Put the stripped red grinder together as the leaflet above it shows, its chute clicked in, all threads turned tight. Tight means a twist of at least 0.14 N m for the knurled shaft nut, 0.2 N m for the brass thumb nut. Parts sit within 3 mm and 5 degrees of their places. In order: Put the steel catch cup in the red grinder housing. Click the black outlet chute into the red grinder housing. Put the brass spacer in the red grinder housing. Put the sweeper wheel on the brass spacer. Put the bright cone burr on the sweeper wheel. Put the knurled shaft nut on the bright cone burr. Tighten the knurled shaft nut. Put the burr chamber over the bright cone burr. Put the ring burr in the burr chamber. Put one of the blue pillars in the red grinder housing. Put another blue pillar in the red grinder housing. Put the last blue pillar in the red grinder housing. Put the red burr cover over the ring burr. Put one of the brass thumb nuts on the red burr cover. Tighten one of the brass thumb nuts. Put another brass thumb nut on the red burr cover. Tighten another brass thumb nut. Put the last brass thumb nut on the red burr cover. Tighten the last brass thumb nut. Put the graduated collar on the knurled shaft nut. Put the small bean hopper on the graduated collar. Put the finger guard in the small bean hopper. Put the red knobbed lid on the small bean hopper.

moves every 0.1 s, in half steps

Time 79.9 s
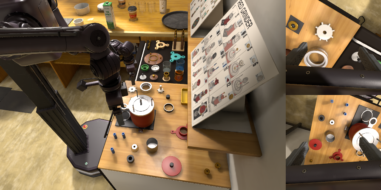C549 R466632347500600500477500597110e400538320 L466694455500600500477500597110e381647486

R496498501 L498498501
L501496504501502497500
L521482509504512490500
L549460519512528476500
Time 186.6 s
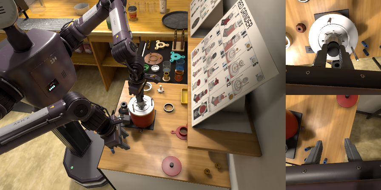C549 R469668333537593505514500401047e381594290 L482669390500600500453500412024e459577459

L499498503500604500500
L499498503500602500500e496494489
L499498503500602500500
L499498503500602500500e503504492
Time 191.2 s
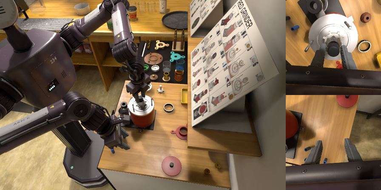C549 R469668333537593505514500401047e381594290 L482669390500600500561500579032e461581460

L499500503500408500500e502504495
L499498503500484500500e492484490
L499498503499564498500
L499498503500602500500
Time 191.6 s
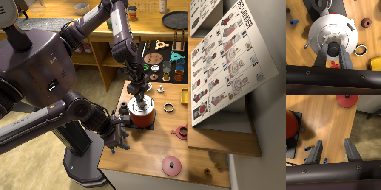C549 R469668333537593505514500401047e381594290 L482670390500600500565500576023e460580459

L499498503500610500500
L498498501500610500500
L498498501500610500500e488480486
L498498501500610500500
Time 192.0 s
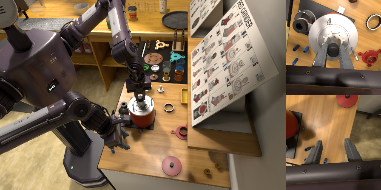C549 R469668333537593505514500401047e382594290 L482670390500600500600500502023e458576458

L498498501500608500500e498498494
L499498503500608500500
L499498503500610500500e503504497
L498498501500610500500
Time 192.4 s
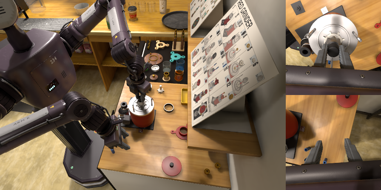C549 R469668333537593505514500401047e381594290 L483670390500600500569500428023e457575458

L498498501500608500500e502504495
L498498501500608500500
L499498503501610502500e502504495
L499498503500610500500e504504494
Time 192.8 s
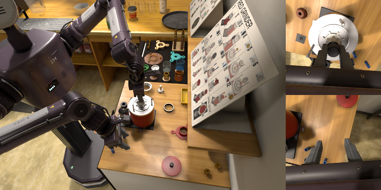C549 R469668333537593505514500401047e381594290 L483670390500600500494500400023e457575458

L499498503500608500500e507508497
L499498503500608500500
L499498503500608500500e501504493
L499498503500610500500
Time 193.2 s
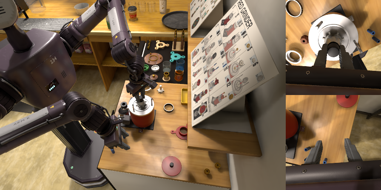C549 R469668333537593505514500401047e381594290 L483670390500600500423500437023e458575458

L499498503500610500500e502504495
L499498503500610500500
L499498503500608500500e502502495
L499498503500608500500
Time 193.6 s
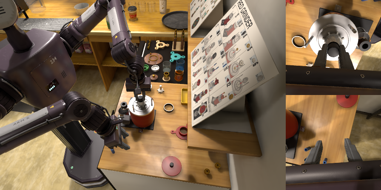C549 R469668333537593505514500401047e381594290 L482670390500600500401500514023e457575458

L499498503500610500500e504504494
L499498503500610500500
L499498503500608500510
L499498503500608500508
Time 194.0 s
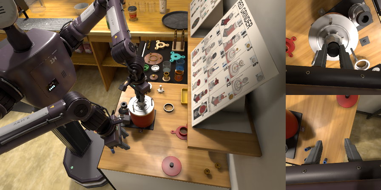C549 R469668333537593505514500401047e382594290 L482670390500600500443500582023e456574457

L499498503502602499500
L499498503502564499500
L499498503500522500500
L499498503500504500500
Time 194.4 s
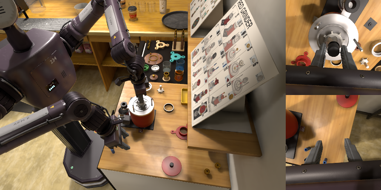C549 R469668333537593505514500401047e382594290 L483670390500600500479500598031e454571456

hold
hold
hold
L496500501500454500500
L496500501500408500500
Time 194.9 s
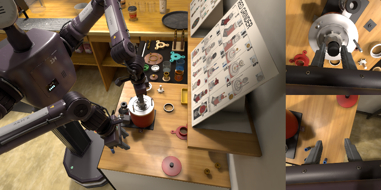C549 R469668333537593505514500401047e382594290 L483670390500600500466500594031e455571456

L499500503500392500500
L499498503499392498500
L499498503499392498500
L496500501500392500500
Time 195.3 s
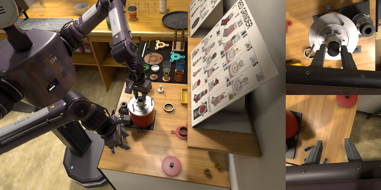C549 R470668333537593505514500401047e382594290 L483670390500600500408500539031e459577458

L496500501500390500500e513520499
L498498501500390500500
L498498501500392500500e508516499
L498500501499392498500e502504495
